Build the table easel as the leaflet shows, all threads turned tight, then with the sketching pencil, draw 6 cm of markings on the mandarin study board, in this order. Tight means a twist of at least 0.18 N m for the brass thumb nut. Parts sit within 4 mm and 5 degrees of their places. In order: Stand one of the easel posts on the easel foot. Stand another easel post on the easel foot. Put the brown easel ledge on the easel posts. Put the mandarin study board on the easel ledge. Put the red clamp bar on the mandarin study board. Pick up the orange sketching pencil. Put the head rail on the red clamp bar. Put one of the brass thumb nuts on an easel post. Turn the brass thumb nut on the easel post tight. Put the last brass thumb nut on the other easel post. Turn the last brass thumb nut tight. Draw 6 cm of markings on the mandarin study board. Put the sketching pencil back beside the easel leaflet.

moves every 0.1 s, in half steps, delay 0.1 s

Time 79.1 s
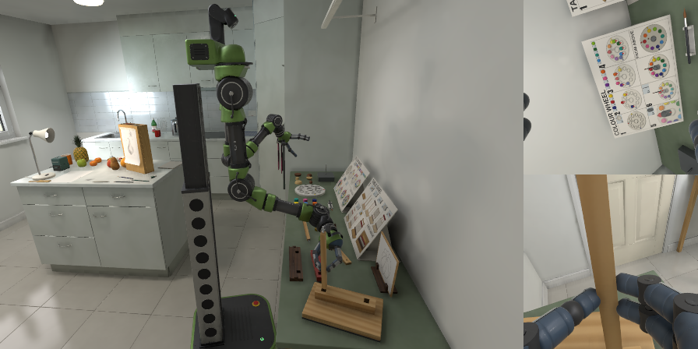C518 R548660466463540416409500541011t500483645i512511646m488511646e474605529 L554600682586550497455579542126t500575645i512426647m488426647e453605637

R500518504
R500516504
R500514502
R500510502
R500506502
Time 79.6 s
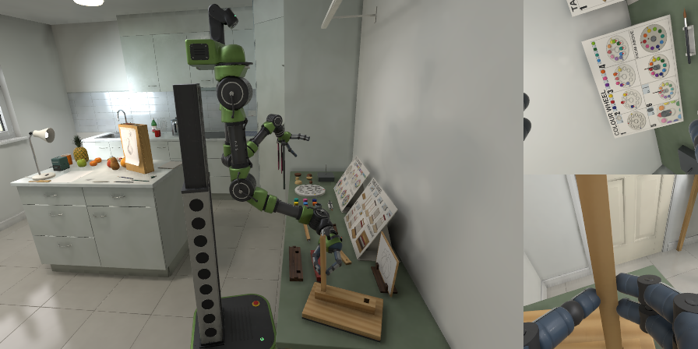C518 R548664467463540416409500541011t500483645i512511646m488511646e475605529 L555600682586550497455579542126t500575645i512426647m488426647e453605637

hold
hold
hold
hold
R498506500
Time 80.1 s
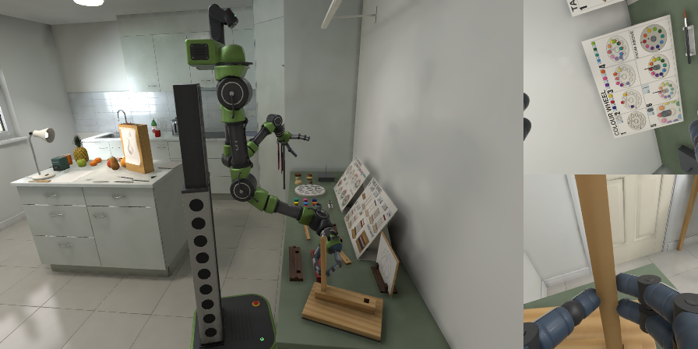C518 R549665467463540416409500541011t500483645i512511646m488511646e476605529 L554600682586550497455579542126t500575645i512426647m488426647e453605637

R498512502
R500522504
R502528506
R502532506
R500528506
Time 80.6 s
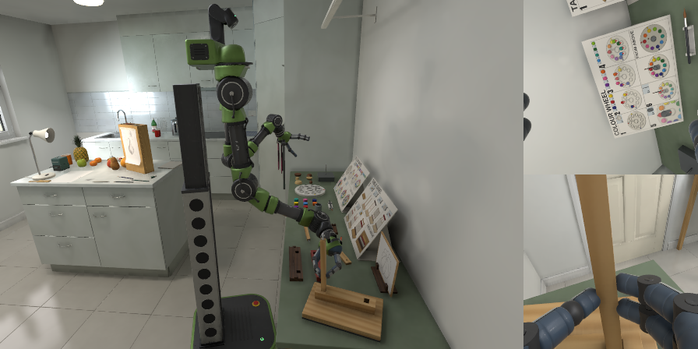C518 R549668468463540416409500541011t500483645i512511646m488511646e479605529 L554600682586550497455579542126t500575645i512426647m488426647e453605637

R500522504500500500500
R498516504
hold
hold
R498504500t500514495m500488495
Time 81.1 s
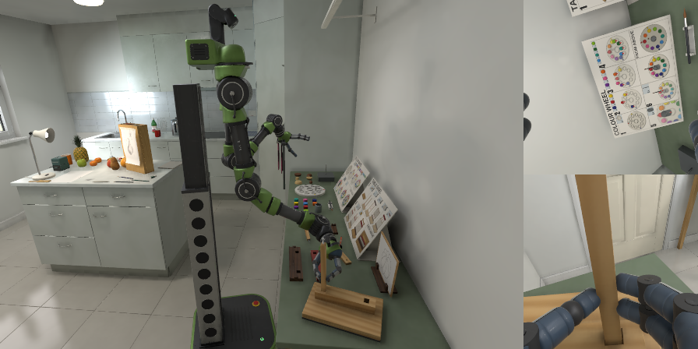C518 R549672469463539416409500541011t500483645i512511646m488511646e481605529 L554600682586550497455579542126t500575645i512426647m488426647e453605637

Rt500516493i500488495m500487494
Rt500517492i500487494m500486493
hold
Rt500517493
hold
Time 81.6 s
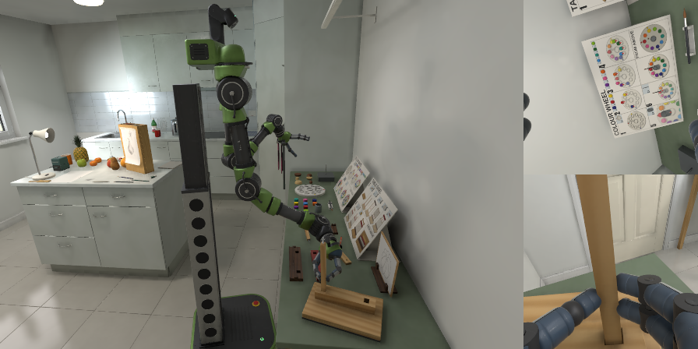C518 R549672469463539416409500541010t500484645i512511646m488511645e481605529 L554600682586550497455579542126t500575645i512426647m488426647e453605637

Rt500516494i500487495m500486494
Rt500508498i500494498m500493498
Rt500499500i500501500m500501500
Rt500499500i500502500m500502500
R498504500t500497500i500503500m500503500
